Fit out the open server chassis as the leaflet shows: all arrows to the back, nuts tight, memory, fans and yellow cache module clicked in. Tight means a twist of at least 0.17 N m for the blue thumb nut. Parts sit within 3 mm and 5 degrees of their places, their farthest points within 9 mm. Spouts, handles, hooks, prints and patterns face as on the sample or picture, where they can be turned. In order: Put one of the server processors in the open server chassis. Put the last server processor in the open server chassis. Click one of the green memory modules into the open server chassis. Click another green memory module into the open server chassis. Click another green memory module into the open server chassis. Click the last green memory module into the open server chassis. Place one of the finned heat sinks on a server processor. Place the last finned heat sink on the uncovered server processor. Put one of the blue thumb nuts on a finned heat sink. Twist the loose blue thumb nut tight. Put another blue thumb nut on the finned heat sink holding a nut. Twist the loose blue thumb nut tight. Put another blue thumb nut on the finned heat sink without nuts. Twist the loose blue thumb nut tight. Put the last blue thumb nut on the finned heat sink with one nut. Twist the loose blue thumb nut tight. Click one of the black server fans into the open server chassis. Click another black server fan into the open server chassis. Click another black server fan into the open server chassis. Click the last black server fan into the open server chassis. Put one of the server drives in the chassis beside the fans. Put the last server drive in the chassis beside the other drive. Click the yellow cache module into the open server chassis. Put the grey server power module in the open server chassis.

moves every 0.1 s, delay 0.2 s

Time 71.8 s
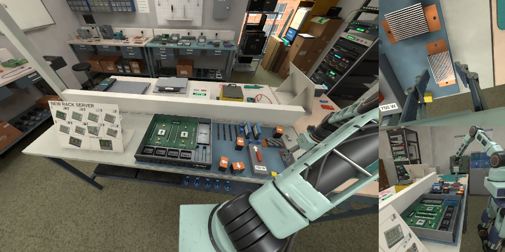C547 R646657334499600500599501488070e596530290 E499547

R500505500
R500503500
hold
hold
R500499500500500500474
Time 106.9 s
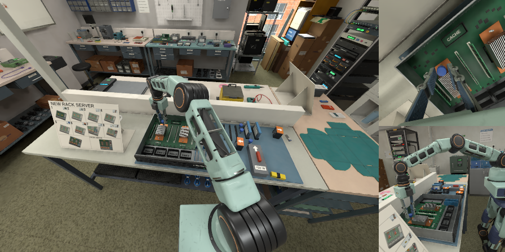C547 R457650405500600499591500459031e503556335 E499547

R501500500500447500500
R501500500500448500500
R499500499499448500500
R499500500499447500500
R500500501500449500500
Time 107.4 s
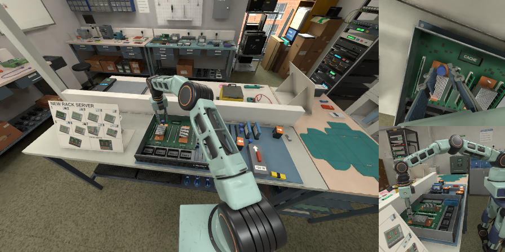C547 R457650406499600500584501554031e507557337 E499547

R501500500500449500500
R500501499500448500500
R500501500500448500500e507505504
R500500500500448500500
R500500500500449500500
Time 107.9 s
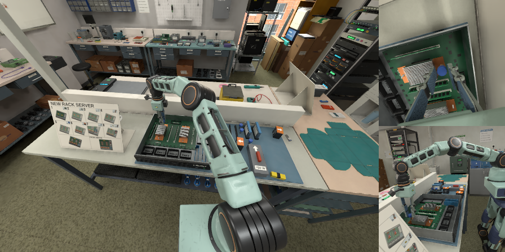C547 R456650406499600500503500600031e509559339 E499547

R500500500500456500500
R500500500500466500500
R500500500500481500500
hold
hold
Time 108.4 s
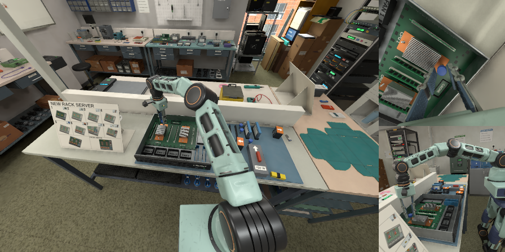C547 R456650406499600500431500573031e512561340 E499547

R500500500500500500481
hold
hold
hold
hold
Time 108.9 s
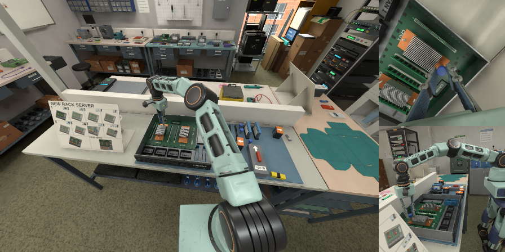C547 R456650406499600500430500571024e512561340 E499547

hold
R500500500500503500500
R500500500500515500500
R500500500500529500500
R500500500500541500500e498499499
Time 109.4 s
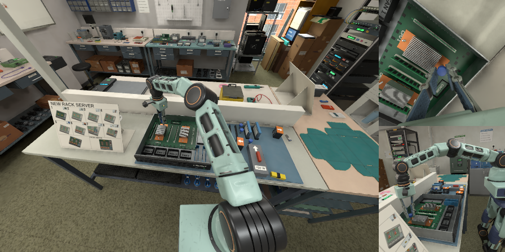C547 R456650406499600500433500574023e512562340 E499547

R500500500500547500500
R500500500500550500500
R500500500500550500500
R500500500500551500500
R500500500500552500500
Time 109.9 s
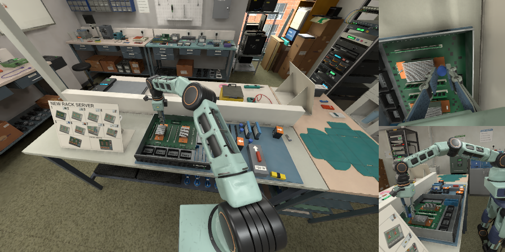C547 R456650406499600500508500600023e510560339 E499547

R500500500500551500500
R500500500500550500500
R500500500500551500500e496497498
R500500500501551500500
R500500500501550499500
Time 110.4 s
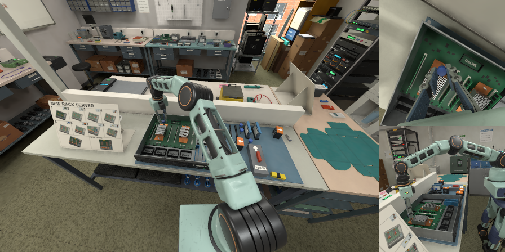C547 R456650406499600499586501550023e507558337 E499547

R500500500500550499500
R500500500500550500500
R500500500501551499500
R500500500500551499500
R500500500500550500500e495499497
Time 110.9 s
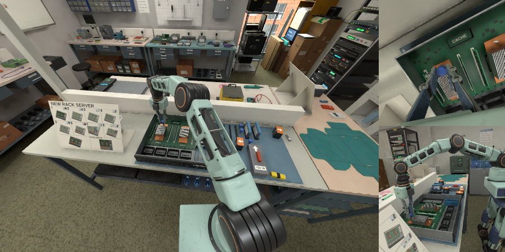C547 R457650406499600499591500459023e504556336 E499547

R500500500500551499500
R500500500500551499500
R500500500500551499500
R500499500500550499500
R500499500500551499500
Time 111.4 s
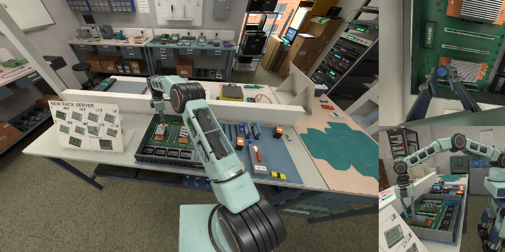C547 R457650406499600499519499402023e500555334 E499547

R500499500500550499500
R500499500500542499500
R500499500500532500500e498499499
R500499500500518500500
hold
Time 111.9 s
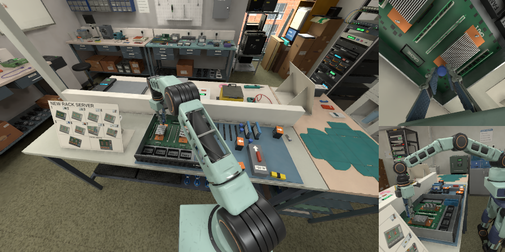C547 R457650406499600499438499422023e496555332 E499547

R500499500500501500500
hold
hold
R500499500500485500510
R500499500500469500508
R500499500500458500500
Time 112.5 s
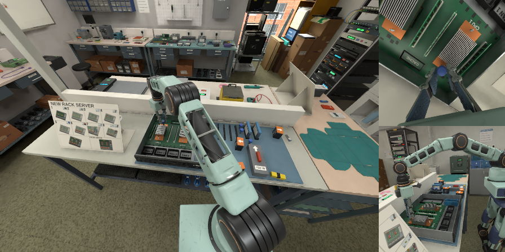C547 R457651405499600499430499429023e496555332 E499547

R500501500500452499500
R500501500500450499500
R500501499500449500500
R501500499499449500500
R500500500499449500500e510504505
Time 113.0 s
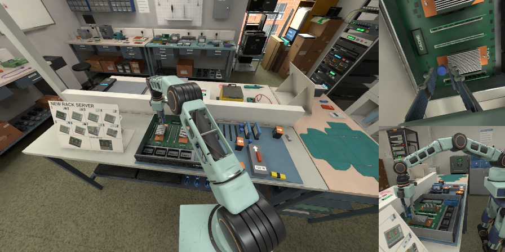C547 R456650406500600500498500400031e498555333 E499547

R500500501500449500500
R501500500500449500500
R500500500500450500500
R499501500499450500500
R500500500499449500500
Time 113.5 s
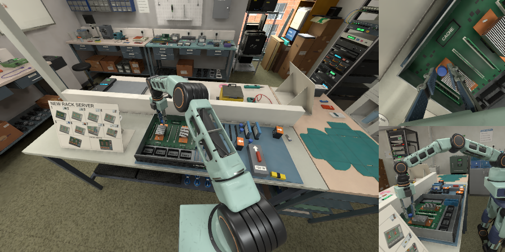C547 R457650406500600500581500441031e503555335 E499547

R501500500500449500500
R500500499500450500500
R500500500500450500500
R500500501500449500500e508505505
R500500500499449499500
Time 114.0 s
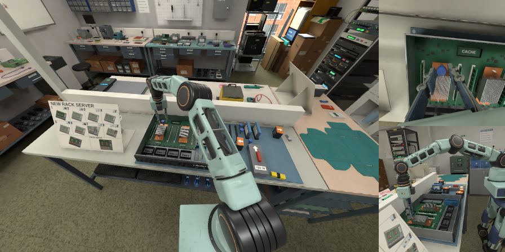C547 R456650405499600500595501531031e506557337 E499547

R500500500499449499500
R499501499500449500500
R500500500500449501500
R501500500500449500500
R500500500500450500500
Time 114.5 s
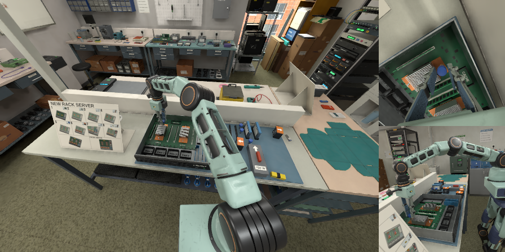C547 R456650405500600500529500596031e509559339 E499547

R499500500500452500500e506506504
R500500500500458500500
R501500500500467500500
R500500500500481500500
hold
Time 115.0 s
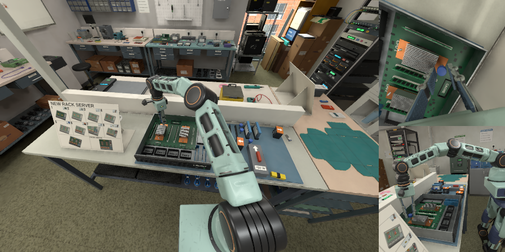C547 R456650406499600500443500582031e512562340 E499547

hold
R500500500500501500481
hold
hold
hold
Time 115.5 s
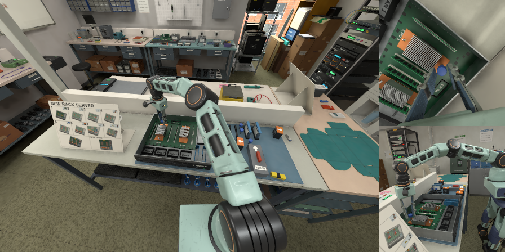C547 R457650406499600500430500572030e512562341 E499547

hold
hold
R500500500500502500500
R500500500500515500500
R500500500500529500500
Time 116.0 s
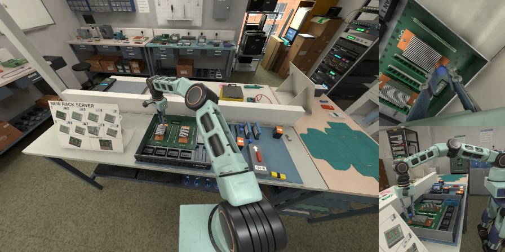C547 R456650406499600500430499572023e512562340 E499547

R500500500500541500500
R500500500500548500500
R500500500500550500500
R500500500500551500500
R500500500500551500500e497498498
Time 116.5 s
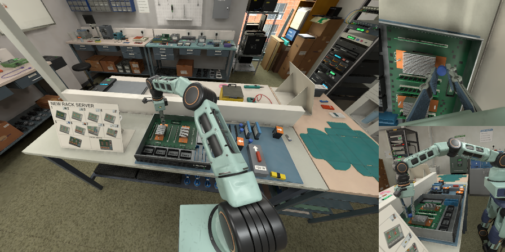C547 R456650406500600500480500598023e510560340 E499547

R500500500500551500500
R500499500500551500500
R500499500501550500500
R500499500501550500500
R500499500501551500500
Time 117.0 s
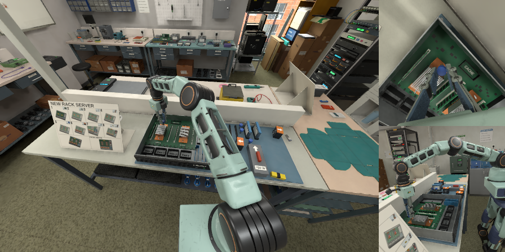C547 R457650406500600499569501572023e508559338 E499547

R500499501501551500500
R500499501501551500500
R500499501501551500500e495497498
R500499501501551499500
R500499500501551499500
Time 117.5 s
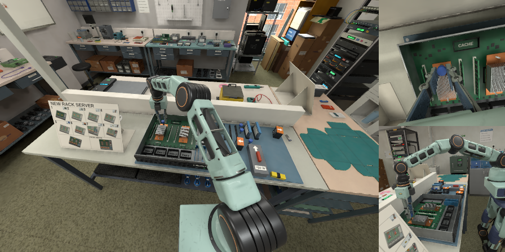C547 R457650405499600499599501486023e504557336 E499547

R500499500501551499500
R500499500501551499500
R500499500501551499500
R500499500500552499500
R501499500500551500500
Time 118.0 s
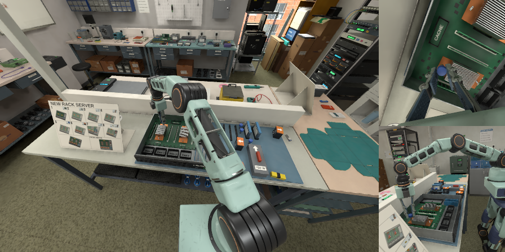C547 R456650405499600499546500411023e501555334 E499547

R501499500501551499500
R500499500500549499500e495500496
R500499500500542499500
R500499500500532499500
R500499500500518499500
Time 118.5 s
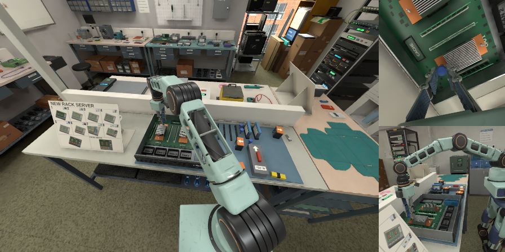C547 R457651406499600499454499411023e497555332 E499547

hold
hold
R500499500500485500510
R501499500500470500508
R501499500500458499500
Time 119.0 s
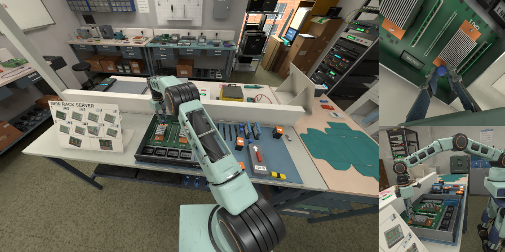C547 R457651406499600499430499429023e496555332 E499547

R500501499500453499500
R499501499500450500500
R500500499500450500500
R501500500500449500500
R500501500499449500500e510504505
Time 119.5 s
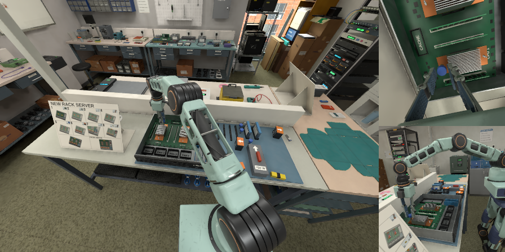C547 R456650406500600500498500400031e498555333 E499547

R500501500499450500500
R500500500499450500500
R500499500500449500500
R500500500500450500500
R500500500500449500500
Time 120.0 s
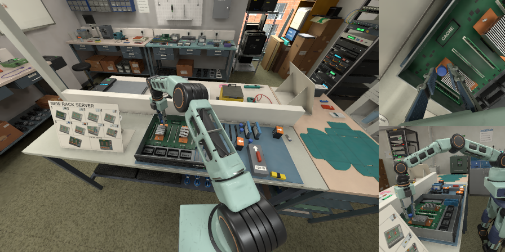C547 R457650405500600499581500441031e503556335 E499547

R500500500500449500500
R500500500499449500500
R500500500499449500500e508506505
R500501500500450500500
R500500500500450500500
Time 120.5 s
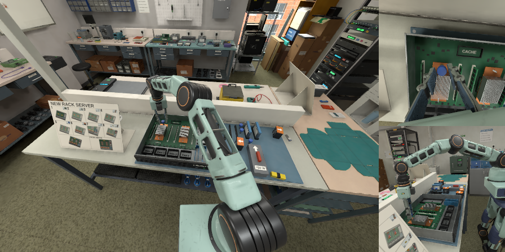C547 R456650406500600500595501532031e506557337 E499547

R500500500500448500500
R500500500500449500500
R500501499500450500500
R500500500500449500500
R500500500500448499500e506508504
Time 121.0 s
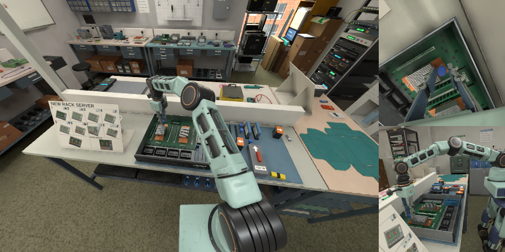C547 R456650406499600500529500596031e509559339 E499547

R500500500500451499500
R501500500499458500500
R500500500499468500500
R500500501500481500500
R499500500
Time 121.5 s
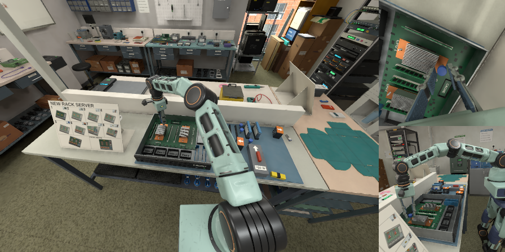C547 R457650406500600500443500582031e512562340 E499547

hold
R500500500500501500481
hold
hold
hold
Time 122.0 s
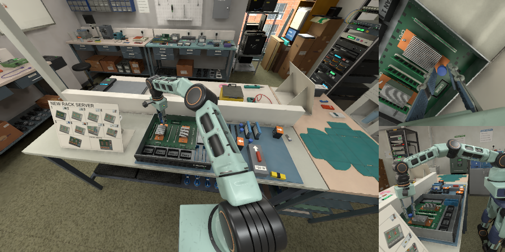C547 R456650406500600500430500572028e512562341 E499547

hold
hold
R500500500500502500500
R500500500500514500500
R500500500500529500500
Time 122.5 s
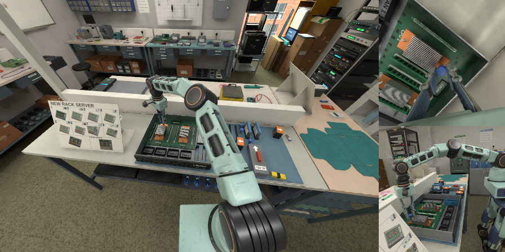C547 R456650406500600500431500572023e512562341 E499547

R500500500500541500500
R500500500501548500500
R500500500501550500500
R500500500501550500500
R500500500501550500500
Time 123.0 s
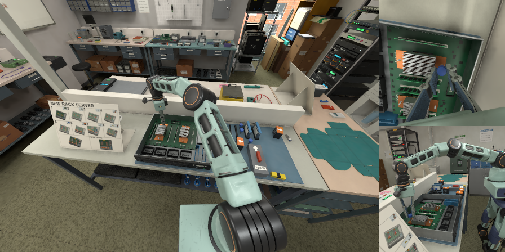C547 R456650406500600499481501598023e510561340 E499547

R500500500501551500500e497496499
R500500500501551500500
R500500500501550500500
R500500500501551499500
R500500500501551499500
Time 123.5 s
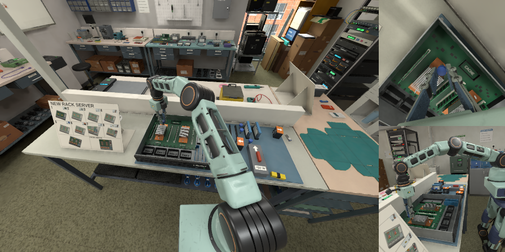C547 R456650405499600499569501573023e508559338 E499547

R500500500501551499500
R500500501501550499500
R500500501501551499500
R500500501501551499500
R500500500500551499500e494499497
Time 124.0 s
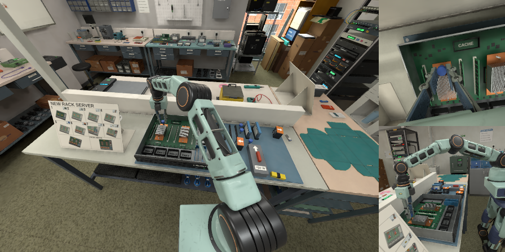C547 R456650405499600499599501486023e505557336 E499547

R500500500500551499500
R500500500500550499500
R500500500500550499500
R500500500500551499500
R501499500500551499500
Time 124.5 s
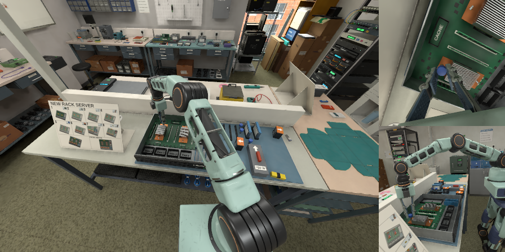C547 R456650405499600500546500411023e501555334 E499547

R501499500500551499500
R500499500500550499500
R500499500500542499500
R500499500500533500500
R500499500500518500500
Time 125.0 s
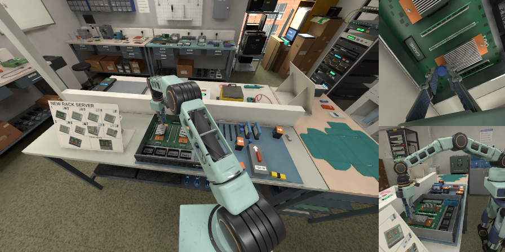C547 R457651406499600500454500411023e497554332 E499547

hold
R500499500500501500500
hold
hold
R500500500500485500510e505501504
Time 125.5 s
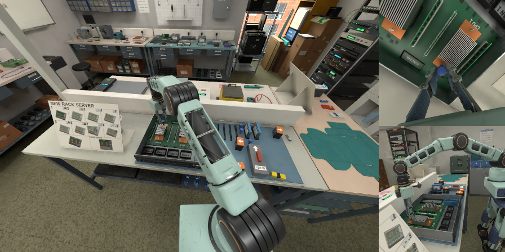C547 R457651406500600500429500429023e495554331 E499547

R501500500499469500508
R501500500499458500500
R500501499500453499500
R500500499500451500500
R500500500500449500500
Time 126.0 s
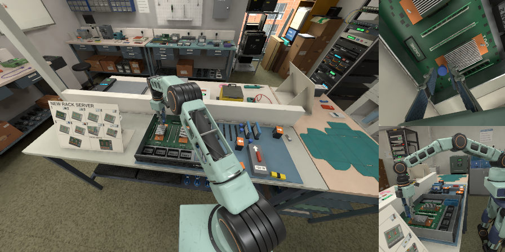C547 R457650406500600499470499405031e498555333 E499547

R501501500500449500500
R500501499499450500500
R500500500499449500500
R500500500500449500500
R500500500500449500500e509503505
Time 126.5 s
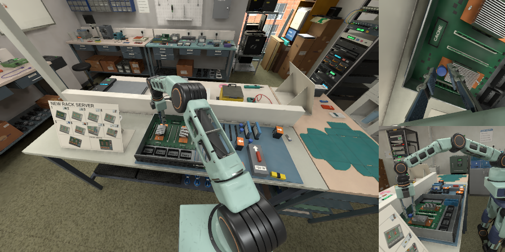C547 R457650406500600499560500420031e501555334 E499547

R500499500500449500500
R500500501500449500500
R500500500500449500500
R500500500499450500500
R500500500499450499500
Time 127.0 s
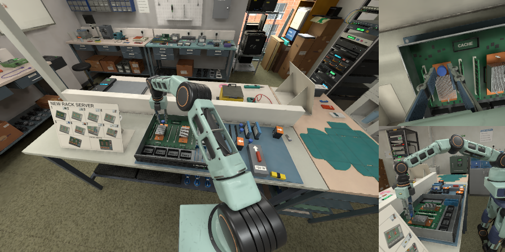C547 R456650406499600500600501504031e505557336 E499547

R500501500500450500500
R500500500500449500500
R501500500500449500500e508504504
R500500500500449500500
R500501499500449500500
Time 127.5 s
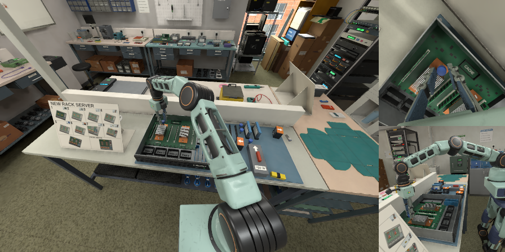C547 R457650406500600500556500583031e508559338 E499547

R500500499500449500500
R499500500499449500500
R500500501500451500500
R500500500500458500500
R501500499500467500500e504504504
